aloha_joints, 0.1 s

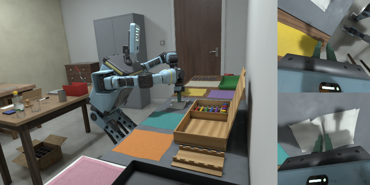R joints 128 5 -93 71 -86 89 67, 570 16 32, -1 0 -100, 3 100 0, 10. L joints 150 47 -101 112 -72 91 -13, 477 218 132, 0 1 -100, -97 -24 -1, 18. Torso joints 276. Base. Camera 965 -1391 495, -46 85 -25, 89 45 -9
[2.615, 0.826, -1.769, 1.956, -1.265, 1.585, -0.221, 0.16, 2.235, 0.087, -1.621, 1.238, -1.501, 1.552, 1.178, 0.09, 0.276, 0.000, 0.000, 0.000]

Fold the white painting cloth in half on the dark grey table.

[2.614, 0.826, -1.769, 1.957, -1.265, 1.585, -0.221, 0.16, 2.257, 0.087, -1.606, 1.235, -1.485, 1.576, 1.175, 0.06, 0.276, 0.000, 0.000, 0.000]
